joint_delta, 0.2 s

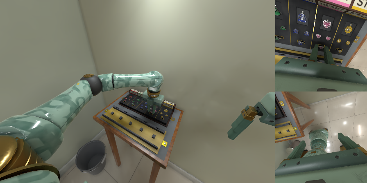R joints 126 39 -89 113 -106 121 -145, 418 -145 214, 0 0 -100, 0 -100 0, 110. L joints 96 36 -87 88 121 -109 86, 559 192 27, 1 0 -100, 0 -100 0, 20. Torso joints 263. Base. Head 32 34. Camera 173 48 434, 70 45 -55, 54 -84 0

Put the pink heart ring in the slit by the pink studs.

L528505499501535476508531 B500500500
